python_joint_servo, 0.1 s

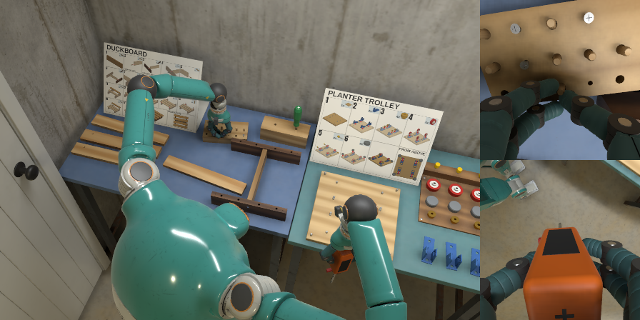R joints 131 101 -92 128 126 -100 82, 267 -301 369, -2 0 -100, 89 -46 -2, 35, tips 0 -25 144, 12 27 146, -12 28 146. L joints 86 74 -105 83 -75 59 -38, 480 424 53, 1 0 -100, 51 -86 0, 0, tips 0 8 145, 12 -9 147, -12 -4 145. Torso joints 489. Base. Camera -256 -487 1483, 40 43 -81, 73 -69 -1
right.servo_j([2.292, 1.756, -1.613, 2.240, 2.203, -1.740, 1.433])
right.gripper.move(0.035)
right.move_thumb(0.000, -0.025, 0.144)
right.move_index(0.012, 0.027, 0.146)
right.move_middle(-0.012, 0.028, 0.146)
left.servo_j([1.509, 1.299, -1.834, 1.444, -1.315, 1.026, -0.669])
left.gripper.move(0.000)
left.move_thumb(0.000, 0.008, 0.145)
left.move_index(0.012, -0.009, 0.147)
left.move_middle(-0.012, -0.004, 0.145)
torso.move(0.489)
base.move(0.000, 0.000, 0.000)

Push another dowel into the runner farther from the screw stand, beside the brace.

right.servo_j([2.293, 1.755, -1.612, 2.239, 2.205, -1.742, 1.433])
right.gripper.move(0.020)
right.move_thumb(0.000, 0.009, 0.127)
right.move_index(0.012, -0.003, 0.134)
right.move_middle(-0.012, -0.004, 0.134)
left.move_thumb(0.000, 0.003, 0.143)
left.move_index(0.012, -0.002, 0.145)
left.move_middle(-0.012, -0.003, 0.145)
